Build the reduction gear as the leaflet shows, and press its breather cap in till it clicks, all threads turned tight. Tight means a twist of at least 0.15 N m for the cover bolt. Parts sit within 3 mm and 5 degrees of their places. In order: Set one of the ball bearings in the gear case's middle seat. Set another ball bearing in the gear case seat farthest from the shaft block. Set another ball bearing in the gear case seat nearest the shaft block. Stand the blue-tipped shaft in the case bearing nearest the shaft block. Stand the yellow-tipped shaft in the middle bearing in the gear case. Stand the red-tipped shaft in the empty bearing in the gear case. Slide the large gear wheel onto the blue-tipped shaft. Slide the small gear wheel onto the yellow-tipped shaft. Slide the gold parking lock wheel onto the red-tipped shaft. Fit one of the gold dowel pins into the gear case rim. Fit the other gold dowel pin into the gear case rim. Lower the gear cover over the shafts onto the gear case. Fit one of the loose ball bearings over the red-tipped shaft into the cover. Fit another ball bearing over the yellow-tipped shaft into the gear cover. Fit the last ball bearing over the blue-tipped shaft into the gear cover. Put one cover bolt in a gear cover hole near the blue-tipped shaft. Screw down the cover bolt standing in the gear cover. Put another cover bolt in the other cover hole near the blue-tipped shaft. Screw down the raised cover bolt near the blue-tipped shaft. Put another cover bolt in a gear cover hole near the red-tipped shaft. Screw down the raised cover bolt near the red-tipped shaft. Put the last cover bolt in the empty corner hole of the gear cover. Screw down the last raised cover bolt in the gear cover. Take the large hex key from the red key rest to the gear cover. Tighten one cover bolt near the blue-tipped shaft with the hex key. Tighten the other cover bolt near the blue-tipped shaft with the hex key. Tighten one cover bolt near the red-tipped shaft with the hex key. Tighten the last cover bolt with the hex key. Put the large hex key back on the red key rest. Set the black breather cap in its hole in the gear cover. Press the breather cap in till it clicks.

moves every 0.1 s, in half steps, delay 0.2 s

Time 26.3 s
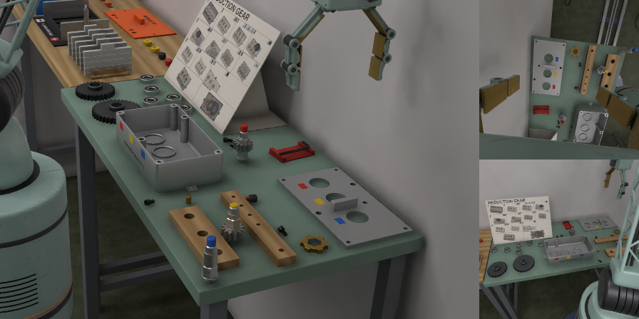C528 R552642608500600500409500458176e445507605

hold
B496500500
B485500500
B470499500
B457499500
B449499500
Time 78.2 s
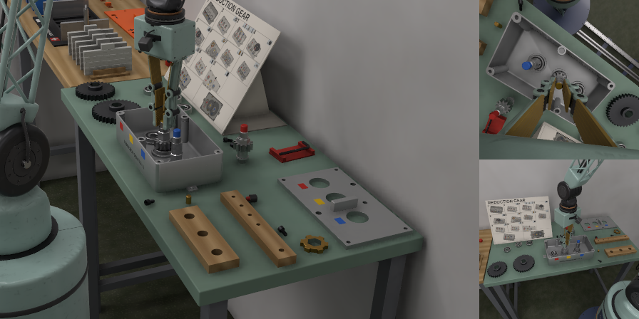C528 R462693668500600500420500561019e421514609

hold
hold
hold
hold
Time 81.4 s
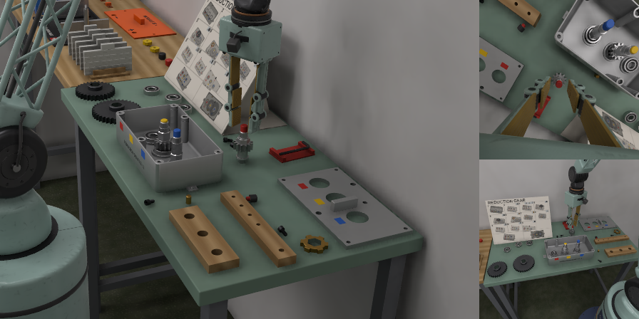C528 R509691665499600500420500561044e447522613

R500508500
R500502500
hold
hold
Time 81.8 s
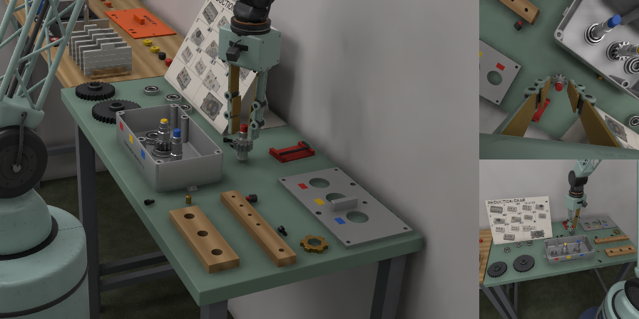C528 R509694665500600500421500561044e448523614

hold
R500500500500500500460
R500500500500500500460
R500500500500500500460
R500500500500500500460
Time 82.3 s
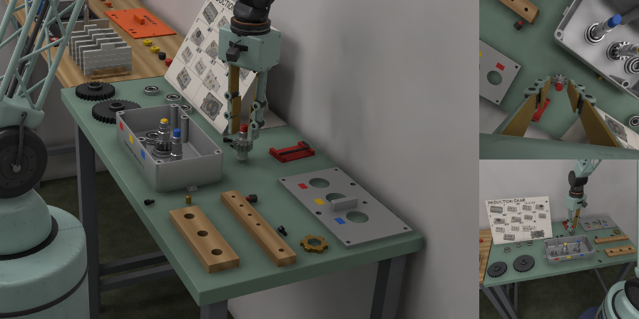C528 R509695665500600500421500561042e448523614

R500500500500500500470
hold
hold
hold
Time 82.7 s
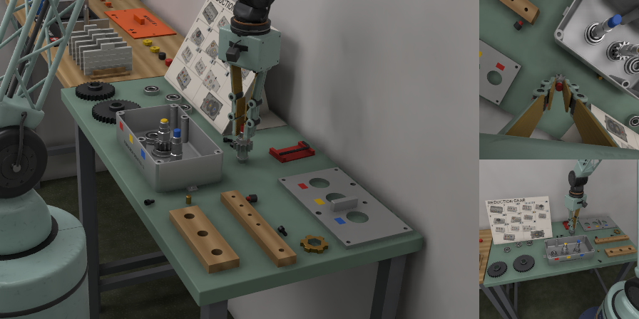C528 R509695665500600500420500561019e448523614

R500486500
R500464500
R494436502500498500500
R487414506500496500500
R466412512500492500500
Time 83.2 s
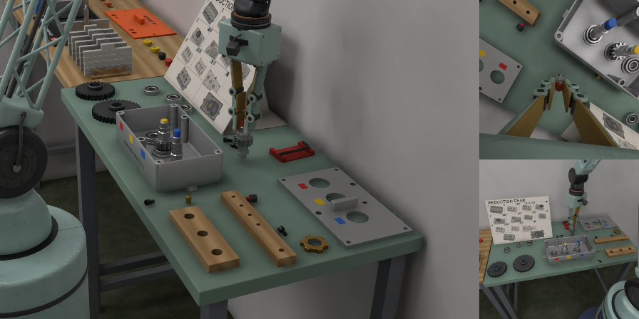C528 R509687665500600500420500560019e444520611

R441428522500488500500
R420454528500484500500
R408474532500480500500
R404488533501478502500
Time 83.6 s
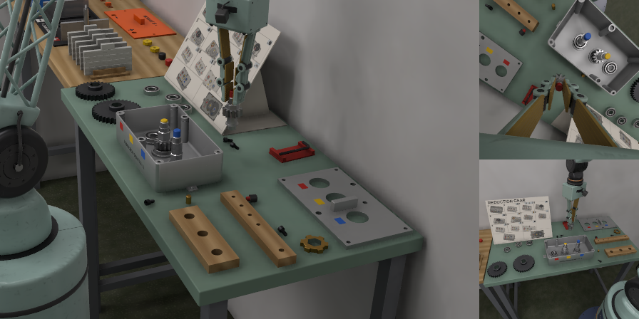C528 R497672669501600500415501553019e430515605

R402496534501478504500
R401498536502478506500
R401498536502478506500
R405506535501480504500
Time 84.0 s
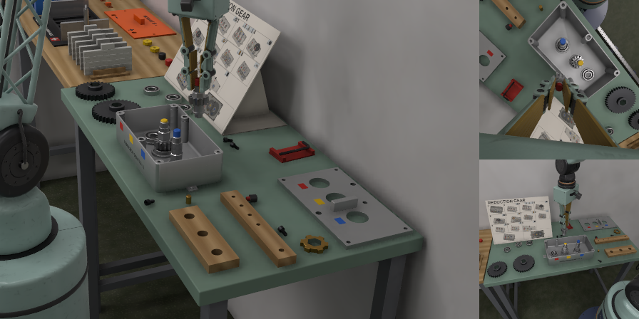C528 R476671676502600499408502538019e419512603

R408522532501482504500
R426540526502486506500
R454552516502490506500
R478554507502494506500
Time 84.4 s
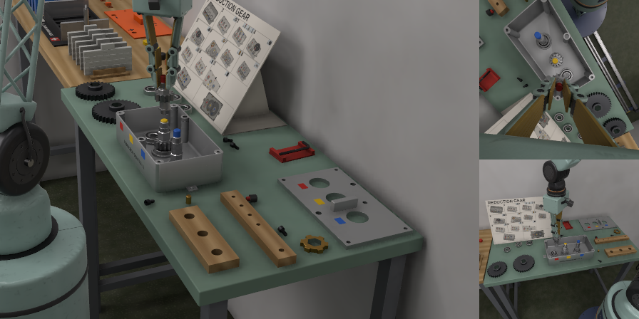C528 R458674683503600499404503526019e414512604

R492544503
R499530498
R502518499500500500500
R502508499
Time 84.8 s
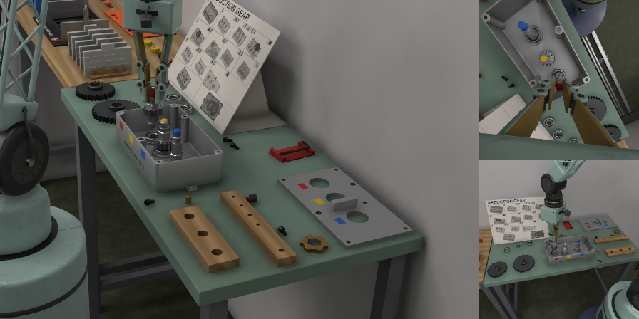C528 R454685684500600500403500523019e417514613

R500502500
hold
hold
hold
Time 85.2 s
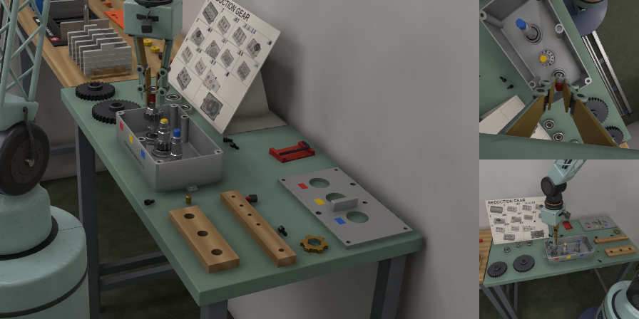C528 R454687684500600500403500523019e417515614

R500500500
R500502500
R500504500
R500506500
R500506500
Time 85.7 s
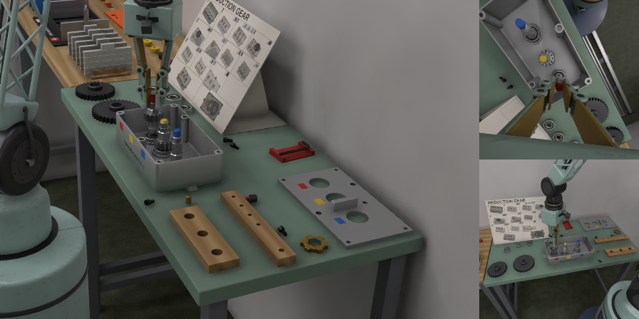C528 R454688684500600500403500523019e417515615

R500506500
R500504500
R500506500
R500506500
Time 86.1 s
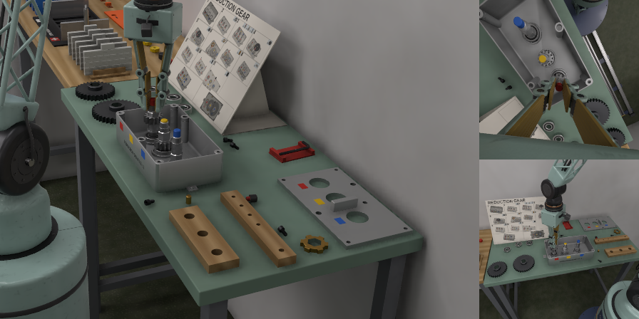C528 R454689684500600500403500523019e418515616

R501506502
R500504500
R500504500
R500504500
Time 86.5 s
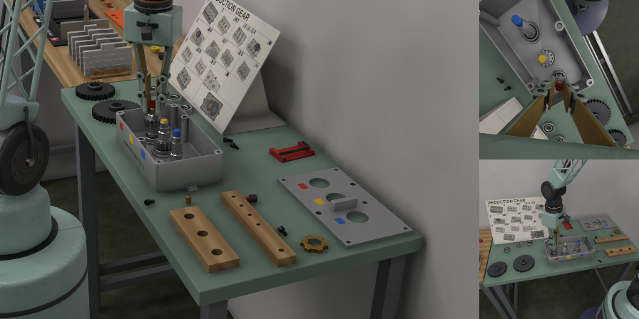C528 R454691684500600500403500523019e419516617

R500502500
R500502500
hold
hold
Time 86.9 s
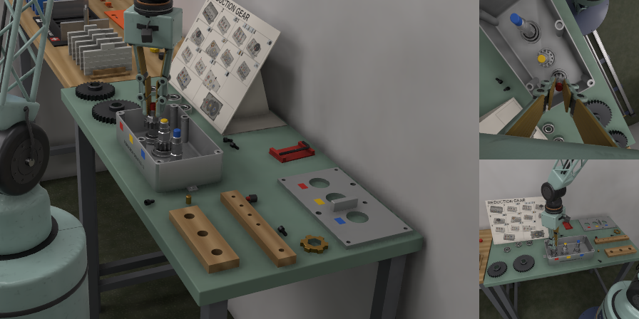C528 R454692684500600500403500522019e419516618

R500498500
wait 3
R500500500500500500540
R500500500500500500540
R500500500500500500540
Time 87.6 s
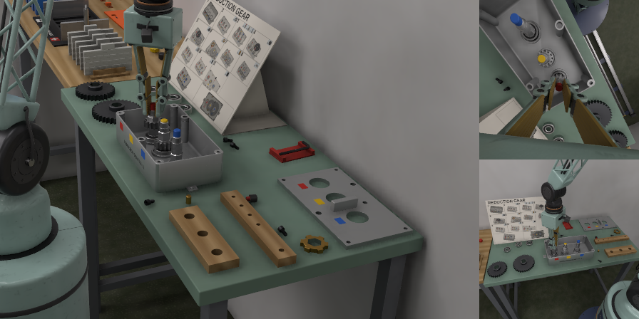C528 R454692684500600500403500523019e419516618

R500500500500500500540
R500500500500500500533
hold
hold
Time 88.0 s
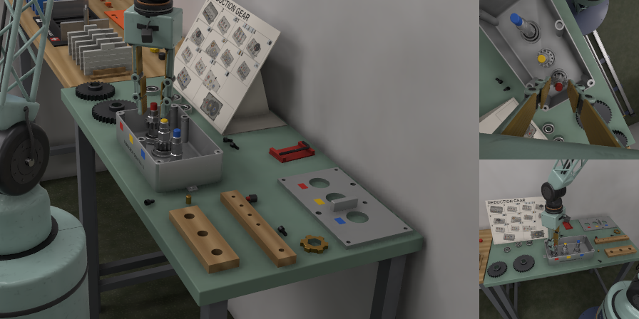C528 R454692684500600500403500523051e419516618

hold
R500492500
R500474500
R495454507
R486438524
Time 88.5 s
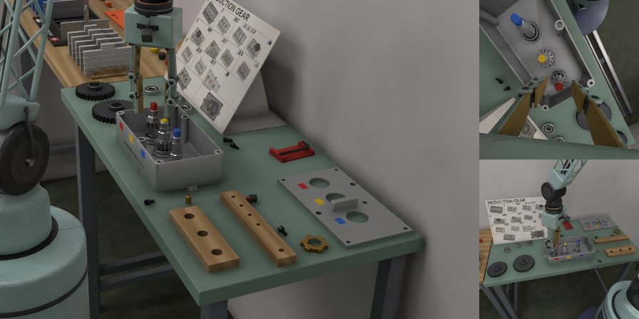C528 R454691684500600500403500523062e418515616

R475440543500498500500
R463456563
R455476579498498501500
R452490584500496503500
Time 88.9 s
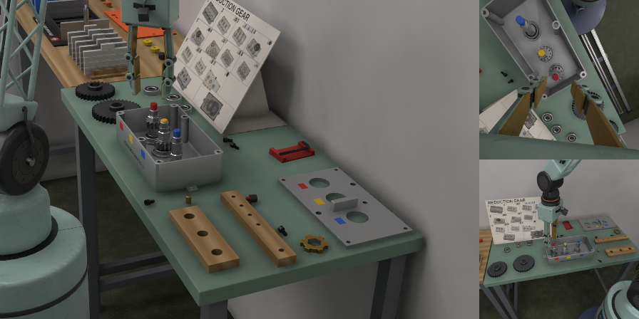C528 R451680689501600500402500522062e414514612

R452498584
R452498581501498502500
R457500575501496502500
R464500564
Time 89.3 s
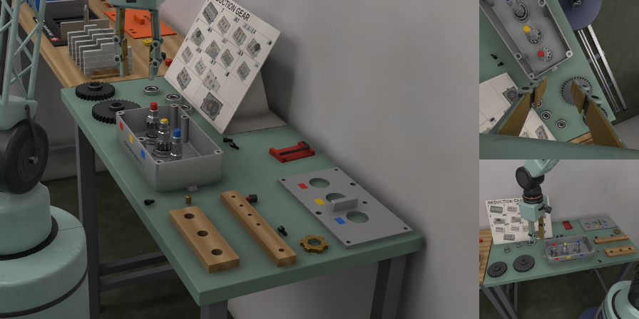C528 R440676709501600499402501520062e411517624

R471500551
R479500537
R484500525
R491500515
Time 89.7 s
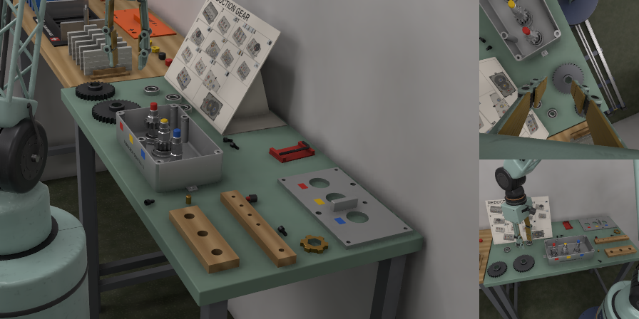C528 R433676721501600498402501519062e409519631

R495500509
hold
hold
hold
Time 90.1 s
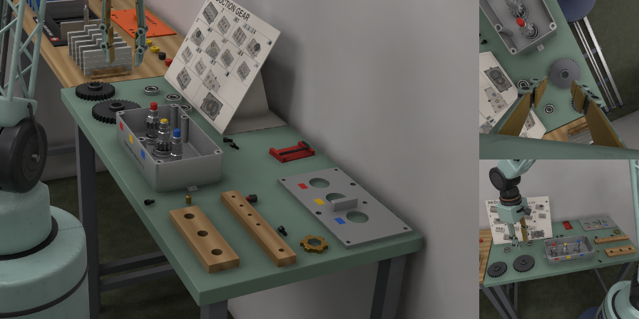C528 R430676725500600499402500519062e409520633

B498500500
B492499500
B482499500
B471500500
